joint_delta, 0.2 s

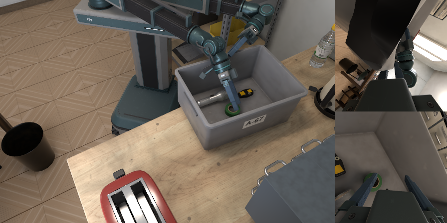R joints -61 173 173 -14 -45 -28, 527 613 87, 49 53 -69, 84 -8 54, 80. L joints 78 30 66 71 -106 30, 351 547 175, 83 -46 -31, 51 39 77, 17. Torso joints 662. Camera 1204 554 869, -58 -19 -79, -28 96 -3

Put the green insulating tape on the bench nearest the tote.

R500499499500500500500 L501500500501493498483
